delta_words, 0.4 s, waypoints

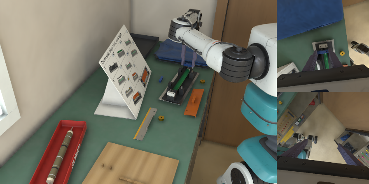R 788 461 1175, 0 100 0, 96 0 28, 128. L 270 710 1345, 0 100 0, 90 0 -43, 45. Base. Camera 782, 0 55 83, 100 -1 0

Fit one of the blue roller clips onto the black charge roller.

R right 0 L up 2 open 15 B500500500
